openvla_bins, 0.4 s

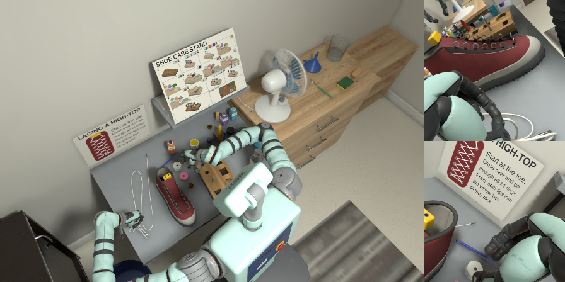R -117 107 1489, -29 61 74, -65 -69 32, 24, tips 13 21 105, 18 57 105, 4 58 106. L -322 365 1416, 12 64 76, -62 65 -44, 0, tips 15 -33 90, 16 -43 92, 6 -37 57. Base. Camera 1505, 3 -55 -83

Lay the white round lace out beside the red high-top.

128 128 128 128 128 128 75 128 128 128 128 128 128 128 128 128 106 126 165 127 132 133 0 128 127 128 128 129 128 128 128 127 128 128 128
